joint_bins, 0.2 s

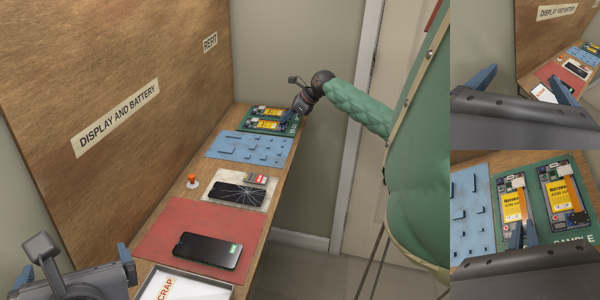R joints -14 18 40 100 49 -68 138, 512 -711 26, 65 5 -76, 9 -100 1, 9. L joints -17 9 13 140 56 -68 136, 533 236 283, 71 -59 -38, -67 -73 -13, 110. Torso joints 931. Base. Camera 192 428 665, 38 -75 -55, -91 -42 -6

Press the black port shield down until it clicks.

129 128 127 127 128 129 127 22 128 128 128 128 128 128 128 255 128 128 128 128
